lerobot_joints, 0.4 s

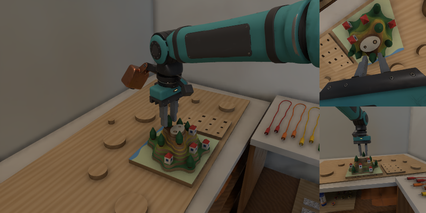R joints -1 8 99 0 73 -10, 730 8 81, 0 -1 -100, -19 98 -1, 30. Camera 184 407 503, 73 -49 -49, -56 -83 -1
{"j1.pos": -0.8, "j2.pos": 8.0, "j3.pos": 98.8, "j4.pos": -0.3, "j5.pos": 73.0, "j6.pos": -10.2, "grip.pos": 27}

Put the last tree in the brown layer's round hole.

{"j1.pos": 0.3, "j2.pos": 4.6, "j3.pos": 96.8, "j4.pos": -0.3, "j5.pos": 78.3, "j6.pos": -11.4, "grip.pos": 27}
